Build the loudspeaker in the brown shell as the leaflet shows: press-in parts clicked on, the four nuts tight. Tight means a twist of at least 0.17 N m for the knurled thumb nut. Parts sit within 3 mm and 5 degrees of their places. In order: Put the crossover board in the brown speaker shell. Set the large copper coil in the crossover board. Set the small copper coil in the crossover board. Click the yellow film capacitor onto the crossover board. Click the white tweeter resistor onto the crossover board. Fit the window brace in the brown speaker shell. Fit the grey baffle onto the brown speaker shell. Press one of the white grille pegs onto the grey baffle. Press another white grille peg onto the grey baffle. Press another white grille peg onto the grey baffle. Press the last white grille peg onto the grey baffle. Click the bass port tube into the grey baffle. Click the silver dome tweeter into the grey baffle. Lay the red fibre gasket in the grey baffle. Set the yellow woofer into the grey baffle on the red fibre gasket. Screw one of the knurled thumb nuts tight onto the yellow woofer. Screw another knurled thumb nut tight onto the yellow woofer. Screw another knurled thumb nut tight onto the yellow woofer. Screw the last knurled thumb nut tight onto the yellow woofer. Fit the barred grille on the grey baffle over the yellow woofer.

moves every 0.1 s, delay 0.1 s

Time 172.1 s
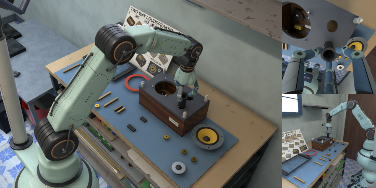C544 R549727484500600500554500416041t500472646i524514646m475515646e482632439

R499517500
R500521500
R500521500501500500500
R500522500
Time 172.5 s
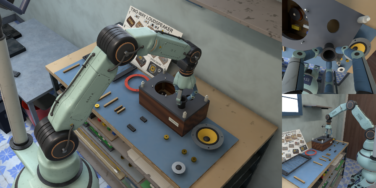C544 R549734484500600500554500416041t500472646i524514646m475515646e484634441

R500520500
R500513500
R499507500
Ri481489491m519489491
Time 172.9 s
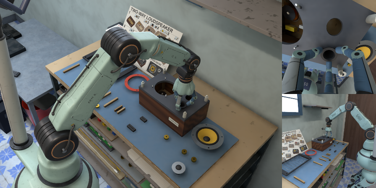C544 R549742484500600501554500416041t500472646i524514646m475515646e486636442

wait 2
Rt500508498i490494497m510495497
Rt500501500i499500500m501500500
Rt500498500i502501500m498501500
Rt500496500i503502500m497502500
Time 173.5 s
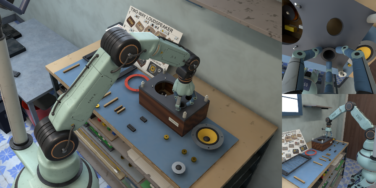C544 R549742484500600501554500416043t500471646i525515646m474515646e486636442

Rt500496500i504502500m496502500
hold
Rt500497500i503502500
Ri503502500m497501500
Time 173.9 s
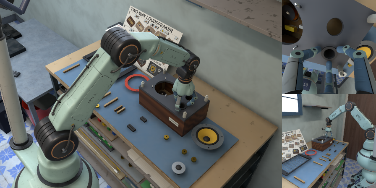C544 R549742484500600501554500416050t500467646i528516646m471517645e486636442

hold
Rt500498500m497501501
R500499499m498501501
R500495499499500500500i501501501
R500493499t500510501i492495501m508495501
Rm509495501
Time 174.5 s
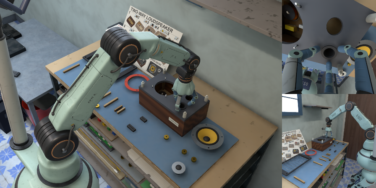C544 R549741483500600500554500416054t500465646i530518646m469518646e486636442

Rt500507500i491495500m510495500
Rt500508497i489494496m511494496
Rt500502500i498499500m503498500
Rt500508498i492495497m508495497
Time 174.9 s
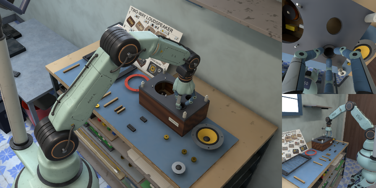C544 R549740483500600500554500416027t500477645i518511645m481511645e486636442

R500502500t500498501i503501501m498501501
R500506500t500498501i503501501m498502501
R500508500
R500510500i503502502m497502502
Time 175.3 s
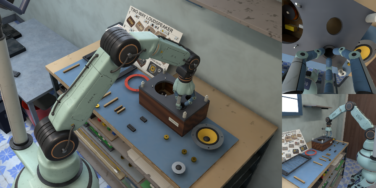C544 R549741483500600500554500416025t500479645i518510645m483510645e486636442

R500514500t500497501m496502502
R500516499t500496502i503502502
R500518499i504502503m495502503
Rt500495503m494503503
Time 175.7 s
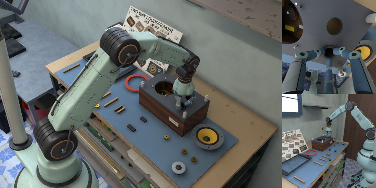C544 R548741483501600501554500416025t500479645i518510645m483510645e486636442

Ri505503503
Rt500494503m493503504
Rt500493504i506503504m492504504
R500516500t500490504i510505504m489506504
R500512500t500488504i511506504m488506505
R500507500t500487504i512507504m487507505
R500502500t500486504i513507504m486507504
R500492500t500497500i513507503m486508504
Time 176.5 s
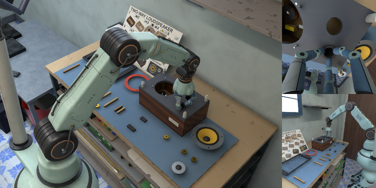C544 R549741483500600500554500416031t500472648i519511646m482511645e486636442

R500479499t500505498i510506503m487507503
R500468494t500496498i507504499m493504499
R498469485t500487499i508505498m493504498
R497481471m495503498
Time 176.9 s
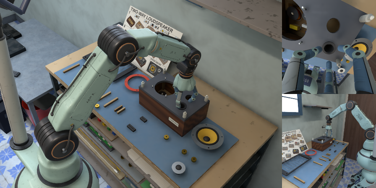C544 R548733482500600500554500416054t500469647i532518649m467519649e483633440

R496498457
R495510448i501501499m499501499
R494514445
R493514446
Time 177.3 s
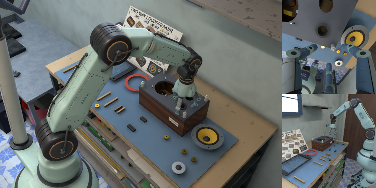C544 R547731466500600500554500416071t500456647i538522647m462521647e479626431

R493514445
R494514445
R494513445
R494515446
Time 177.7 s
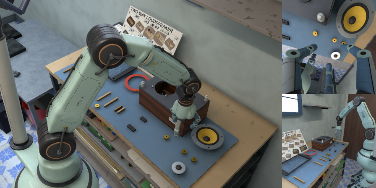C544 R544737442500600501554500416071t500456647i537522646m463522647e478622423

R494518450
R495525459
R497534474
R498540487
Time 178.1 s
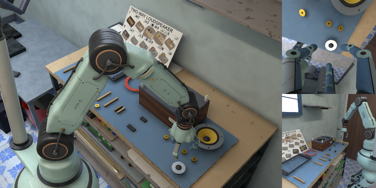C544 R542745421500600501554500416071t500456647i537522646m463522647e480622416

R499541496
R499532499
R500518500
R500506500
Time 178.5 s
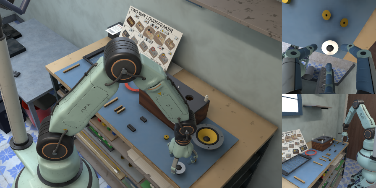C544 R541761418500600500554500416071t500456647i537522646m463522647e490629416

R500502501
hold
hold
hold
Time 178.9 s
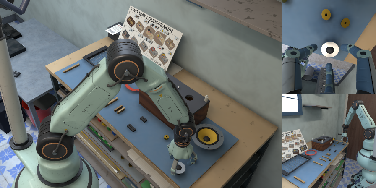C544 R541763418500600500554500416071t500456647i537522646m463522647e491630416

R501505500
R502510500
R501513500
R500512500
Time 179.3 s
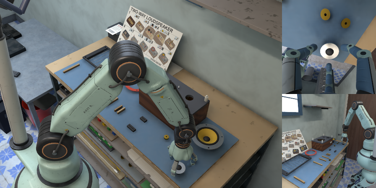C544 R542766418500600500554500416071t500456647i537522646m463522647e492632416

R500509500
R500505500
hold
hold
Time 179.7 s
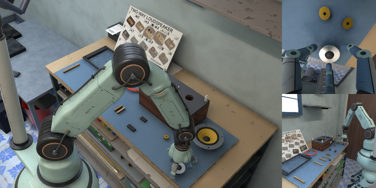C544 R542769418500600500554500416071t500456647i537522646m463522647e495634417

Rt500506500i496498500m504498500
hold
Rt500506500i496498500m504497500
Rt500506500i496497500m504497500
Rt500506500i496497500m504497500
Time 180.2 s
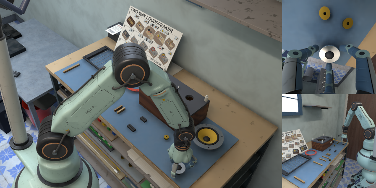C544 R542769418500600500554500416062t500462647i534520646m466520647e495634417

Rt500506500i496497500m505498500
Rt500503500i499500500m505498500
Rt500505499i495497499m505497499
Rt500511496i487492496m513492495
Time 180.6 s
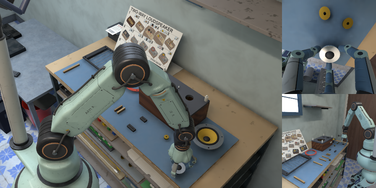C544 R542769418500600500554500416054t500467647i532518647m469518647e495634417

R500501500t500517494i479488492m520488492
Rt500517493i478488491m521488491
R500500500t500516494
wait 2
R500486500
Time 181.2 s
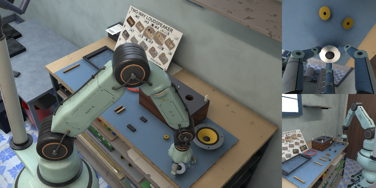C544 R542769418500600500554500416051t500469646i531518646m470517646e495634417

R501471500
R500457500
R500450501
R502449508
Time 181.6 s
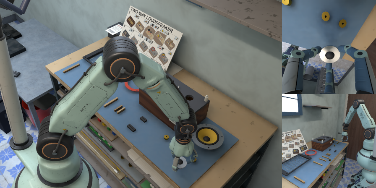C544 R542755418501600500554500416051t500469646i531518646m470517646e488628416

R505455517
R508464529
R510472540
R511480548
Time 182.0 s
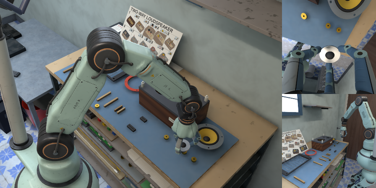C544 R544737427500600500554499416051t500469646i531518646m470517646e478621417

R511484551
R512486551
R512486551
R512487551
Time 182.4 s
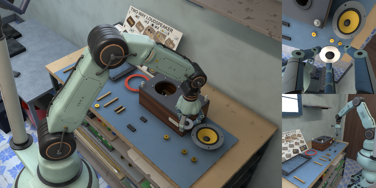C544 R549730449500600499554499416051t500469646i531518646m470517646e478623424

R511486551
R511486550
R511486551
R512486552
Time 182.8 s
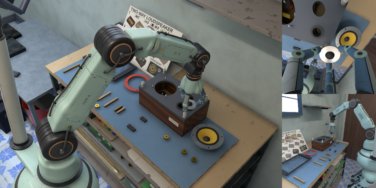C544 R554724471500600499554499416051t500469646i531518646m470517646e482629432

R512487551
R510492546
R509499540
R507514528
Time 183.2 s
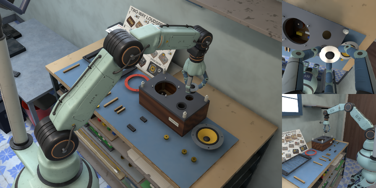C544 R558719492500600499554499416051t500469646i531518646m470517646e488638443

R504529515
R501535506
R499535501
R499523499500500500500
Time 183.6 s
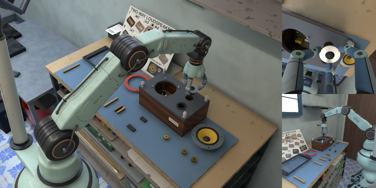C544 R560732498500600499554500416051t500469646i531518646m470517646e492647449

R500511500i478489492
R500503500
hold
hold
